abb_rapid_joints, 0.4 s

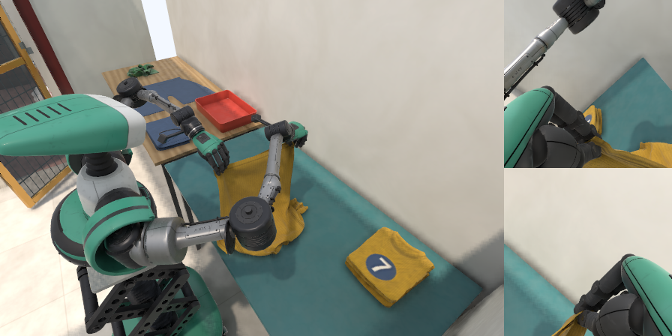R joints 110 36 -94 85 -107 46 -136, 664 -57 1109, 23 23 -94, 92 27 29, 0, tips 13 42 124, 21 48 125, 5 52 127, -12 47 122, -28 49 109. L joints 117 52 -93 131 103 -31 -7, 356 -53 1116, 22 -36 -91, -4 92 -38, 0, tips 15 -41 125, 22 -51 126, 6 -49 127, -12 -47 122, -28 -49 109. Torso joints 249. Base. Camera 96 -683 1717, 40 64 -66, 84 -54 -2
T_ROB_R: MoveAbsJ [110.0,36.5,-93.6,85.2,-107.0,46.2,-135.8], vmax, fine, tool0;
T_ROB_R: g_MoveTo 0.0;
T_ROB_R: Set_thumb [12.9,42.3,124.0];
T_ROB_R: Set_index [21.1,47.9,124.9];
T_ROB_R: Set_middle [5.2,51.9,126.7];
T_ROB_R: Set_ring [-12.4,47.5,122.0];
T_ROB_R: Set_little [-27.6,48.8,109.5];
T_ROB_L: MoveAbsJ [116.8,52.0,-93.0,131.4,103.5,-31.1,-7.4], vmax, fine, tool0;
T_ROB_L: g_MoveTo 0.0;
T_ROB_L: Set_thumb [15.1,-40.5,125.1];
T_ROB_L: Set_index [21.8,-50.5,125.7];
T_ROB_L: Set_middle [5.9,-49.4,127.0];
T_ROB_L: Set_ring [-12.3,-47.3,122.1];
T_ROB_L: Set_little [-27.7,-49.2,109.4];
Set_torso [249.0];
Set_base [0.0,0.0,0.0];

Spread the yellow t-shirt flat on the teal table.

T_ROB_R: MoveAbsJ [107.5,29.3,-97.5,83.2,-113.3,42.9,-130.7], vmax, fine, tool0;
T_ROB_R: Set_thumb [20.3,78.1,104.1];
T_ROB_R: Set_index [18.6,27.6,114.7];
T_ROB_R: Set_middle [5.0,38.3,119.5];
T_ROB_R: Set_ring [-12.4,48.3,122.0];
T_ROB_R: Set_little [-27.7,49.2,109.4];
T_ROB_L: MoveAbsJ [109.0,64.1,-95.0,136.4,106.3,-30.2,-21.7], vmax, fine, tool0;
T_ROB_L: Set_thumb [20.3,-78.9,104.0];
T_ROB_L: Set_index [18.5,-29.1,115.1];
T_ROB_L: Set_middle [4.8,-36.0,119.6];
T_ROB_L: Set_ring [-12.3,-47.2,122.1];
T_ROB_L: Set_little [-27.7,-49.9,109.4];
Set_base [0.0,-0.2,0.0];
